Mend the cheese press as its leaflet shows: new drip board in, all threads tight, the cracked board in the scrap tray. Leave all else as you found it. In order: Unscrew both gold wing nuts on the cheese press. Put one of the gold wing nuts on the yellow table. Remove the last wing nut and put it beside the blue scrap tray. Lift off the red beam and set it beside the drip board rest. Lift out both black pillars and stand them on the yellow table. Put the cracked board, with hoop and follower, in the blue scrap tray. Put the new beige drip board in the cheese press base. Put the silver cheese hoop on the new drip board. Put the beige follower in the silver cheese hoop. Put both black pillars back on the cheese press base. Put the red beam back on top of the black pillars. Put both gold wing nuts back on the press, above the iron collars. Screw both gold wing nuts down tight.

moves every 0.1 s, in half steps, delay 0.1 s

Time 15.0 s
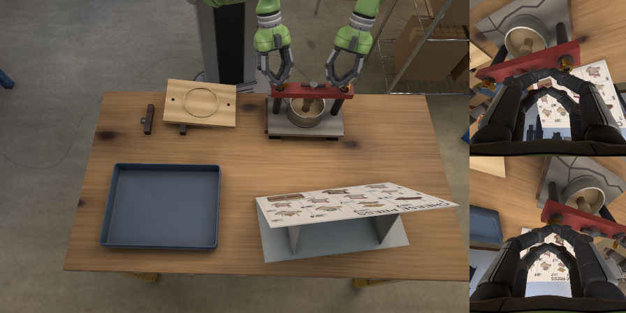C565 R526686397518588456594499535000t518501643i518511649m482505647r482495647e467668473 L569688397481588457592500461000t518509646i518496644m482494646r482507646e556669486

R503510462 L518498462
R521510467i500475488 L534500467
R538506484 L545500480i500501500
R549496504 L548500499t500494497i500508496m500510495r500490495
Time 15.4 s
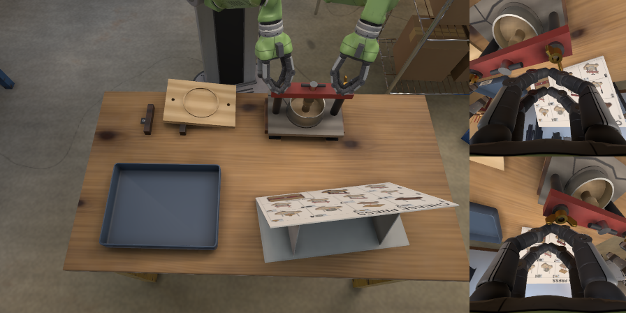C565 R528687390517588456594500535000t518499644i518508648m482505647r482495647e472666468 L574687389481588457592500461000t518508646i518495645m482494646r482507646e560666480

R546496524 L544498519t500491496i500512494m500514493r500486493
R536496537 L531496533t500496499i500503499m500506498r500494498
R518496545 L512496542t500494497i500509496m500511495r500490495
R501496544 L494498545t500490495i500513494m500515493r500485493
